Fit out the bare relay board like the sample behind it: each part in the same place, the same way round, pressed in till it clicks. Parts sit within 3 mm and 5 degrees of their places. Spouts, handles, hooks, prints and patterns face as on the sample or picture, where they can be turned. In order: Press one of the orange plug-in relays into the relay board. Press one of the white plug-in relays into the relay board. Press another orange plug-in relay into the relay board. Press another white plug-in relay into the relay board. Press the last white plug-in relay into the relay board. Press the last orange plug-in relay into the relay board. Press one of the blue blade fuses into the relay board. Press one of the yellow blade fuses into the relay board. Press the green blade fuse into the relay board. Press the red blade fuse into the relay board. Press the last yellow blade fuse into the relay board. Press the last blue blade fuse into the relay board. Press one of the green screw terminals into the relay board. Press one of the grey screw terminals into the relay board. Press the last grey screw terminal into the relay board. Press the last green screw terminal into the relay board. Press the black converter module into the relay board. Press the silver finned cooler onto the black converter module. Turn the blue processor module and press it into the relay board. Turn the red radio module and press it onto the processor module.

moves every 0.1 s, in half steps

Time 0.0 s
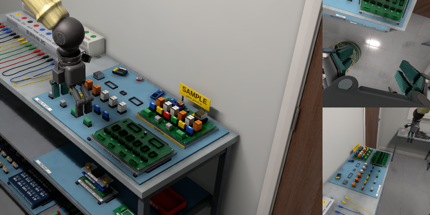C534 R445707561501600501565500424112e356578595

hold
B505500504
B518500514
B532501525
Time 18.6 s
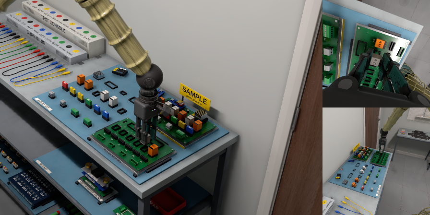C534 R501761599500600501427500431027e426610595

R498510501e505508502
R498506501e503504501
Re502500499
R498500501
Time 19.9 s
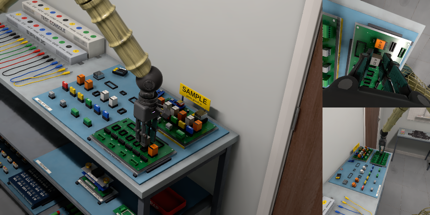C534 R501763599500600500427500431027e427611596

hold
hold
R500508500500502500500
R501514502
R499514504
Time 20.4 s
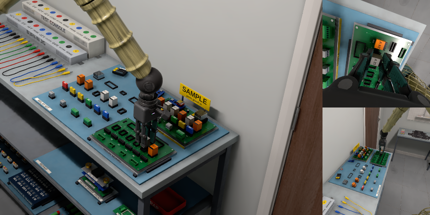C534 R501764599500600500427500432027e428612596

R498510505
R494506502
R493506498
R496506495
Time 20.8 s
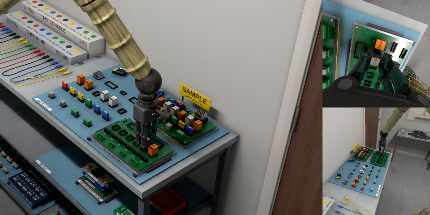C534 R501765600501600500427501432027e428612596

R500508494
R503508497
R504508501
R501516504
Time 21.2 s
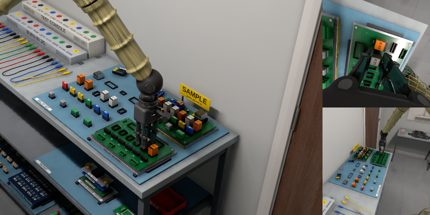C534 R501765599499600501427500432027e428613595

R499524503
R498528501
R498530501
R498532501
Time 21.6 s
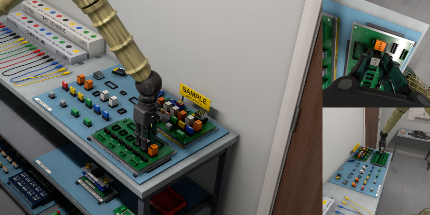C534 R501767599500600501427501432027e429614596

R498536501
R498538501
hold
hold
R498516501
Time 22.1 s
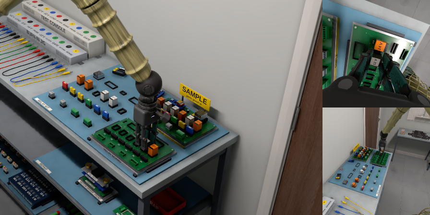C534 R501767599500600501427501432027e429615595

R498500501
R498494501
hold
hold
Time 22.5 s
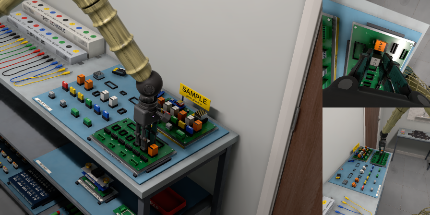C534 R501767599500600500427500432027e428614596

R499494503500502500510
R499494503500502500508
hold
hold
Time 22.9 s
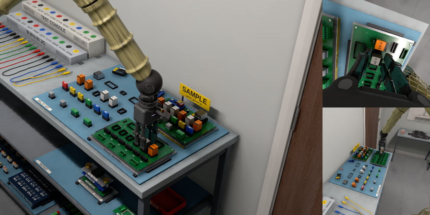C534 R501766599500600500426500432035e428613596

R498492501
R497476503
R487466517
R474470541
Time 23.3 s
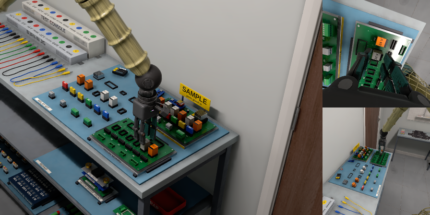C534 R500761602500600501426500432035e426610597

R460480567499500498513
R451492585
R444498594498498501500
R442500594
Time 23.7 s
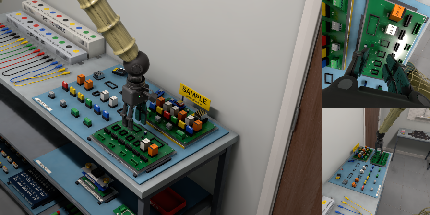C534 R489759620500600500427500432048e417607609

R442500594
R444500594
R444498596
R444498596
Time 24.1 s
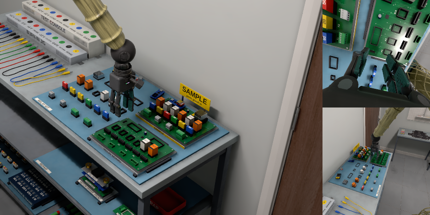C534 R476759640500600499427500432048e407606622

R444498594
R444500594
R444500594
R444500596
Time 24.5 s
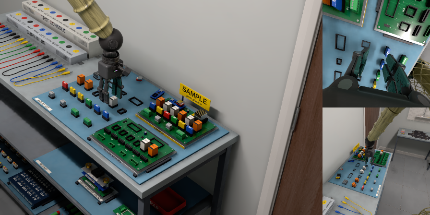C534 R464759660500600499427500432048e396607635

R442500596
R444500594
R444498594502498499500
R444498594
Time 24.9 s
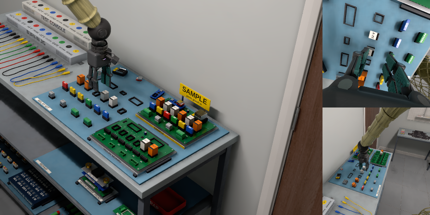C534 R452759681500600500427500431048e384609646

R445500591
R448502588e461516535
R455506577e485512518
R466512556e497510510
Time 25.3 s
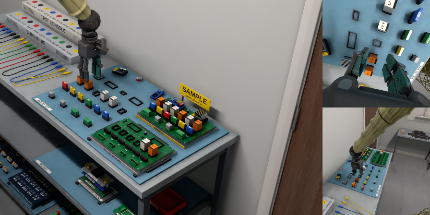C534 R441760698500600499427500431048e376612654

R480516532
R491518516
R498516505
R500510500
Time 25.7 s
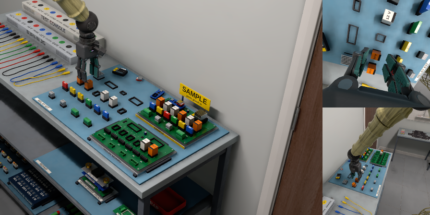C534 R439764701500600500427500431048e376615656

R501504497
hold
hold
hold
R500516500
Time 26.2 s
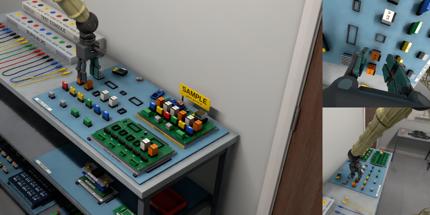C534 R439764701500600500427500431048e376615656

R498532501
R499536503
R500528500
R500516500
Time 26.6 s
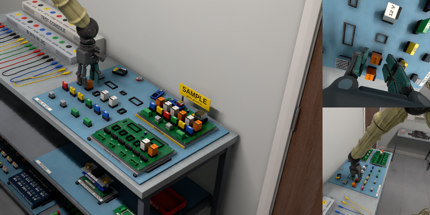C534 R439771701500600500427500431048e379619658

R500508500
hold
hold
R500500500500500500460
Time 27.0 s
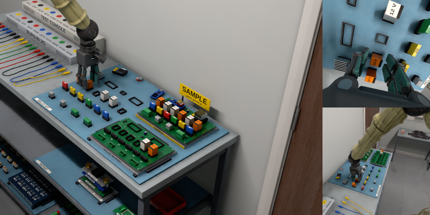C534 R439772701500600500427500431048e379620658

R497500499500500500460
R497500499500500500460
R500500500500500500472
R500496500
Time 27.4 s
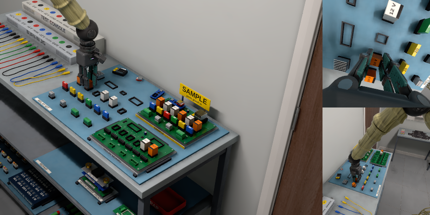C534 R439772701500600500427500431027e379620658

R500478500
R500454500
R502436493
R507430483
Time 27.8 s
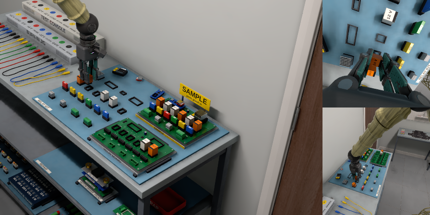C534 R439764701500600500427500431027e376615656

R524446460
R539468436
R547488416
R553496408
